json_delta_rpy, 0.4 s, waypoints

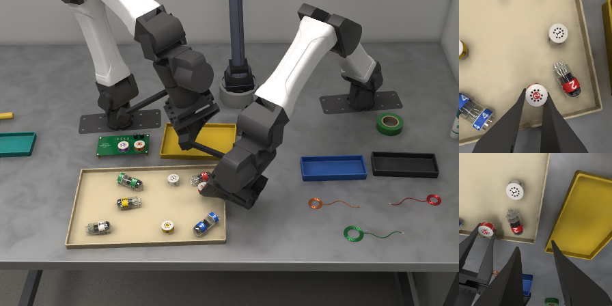R 248 -142 95, 5 31 -95, -96 -24 -13, 39. L 336 -104 37, -19 -38 -90, -89 45 0, 24. Camera 1167 -111 955, -71 5 -70, 9 100 -2

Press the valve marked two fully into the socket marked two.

{"right": {"position": {"x": 33.6, "y": 26.6, "z": -34.2}, "rotation": {"roll": 0.1, "pitch": 0.0, "yaw": 0.2}}, "left": {"position": {"x": 74.4, "y": 10.0, "z": 95.9}, "rotation": {"roll": -25.4, "pitch": -5.9, "yaw": 6.3}, "grip": 0.18}}
